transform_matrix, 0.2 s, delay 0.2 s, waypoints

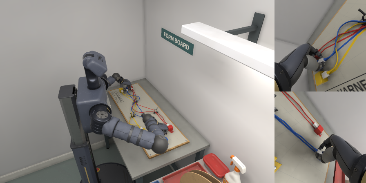R 469 -60 30, 6 -18 -98, 95 32 0, 4, tips 17 34 124, 16 60 125, 7 45 63, -10 42 56, -22 42 51. L 310 592 30, -4 24 -97, -98 -19 -1, 4, tips 17 -33 124, 19 -59 126, 6 -45 63, -10 -43 56, -22 -42 51. Base. Camera 140 -1065 1148, 13 81 -57, 98 -18 -4
right matrix: -0.312 0.948 0.060 0.469 0.932 0.317 -0.177 -0.060 -0.187 0.001 -0.982 0.030; gripper: 0.004; thumb: 0.017 0.034 0.124; index: 0.016 0.060 0.125; middle: 0.007 0.045 0.063; ring: -0.010 0.042 0.056; little: -0.022 0.042 0.051
left matrix: 0.187 -0.982 -0.040 0.310 -0.953 -0.191 0.236 0.592 -0.240 -0.006 -0.971 0.030; gripper: 0.004; thumb: 0.017 -0.033 0.124; index: 0.019 -0.059 0.126; middle: 0.006 -0.045 0.063; ring: -0.010 -0.043 0.056; little: -0.022 -0.042 0.051
base: 0.000 0.000 0.000

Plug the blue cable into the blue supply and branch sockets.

right matrix: -0.307 0.950 0.060 0.470 0.932 0.313 -0.184 -0.064 -0.193 0.000 -0.981 0.029; gripper: 0.000; thumb: 0.016 0.051 0.118; index: 0.019 0.041 0.118; middle: 0.006 0.044 0.064; ring: -0.010 0.043 0.056
left matrix: 0.188 -0.981 -0.039 0.307 -0.952 -0.192 0.240 0.595 -0.243 -0.008 -0.970 0.030; gripper: 0.000; thumb: 0.020 -0.052 0.119; index: 0.019 -0.038 0.118; ring: -0.010 -0.042 0.057; little: -0.021 -0.042 0.051
base: -0.001 0.000 -0.001
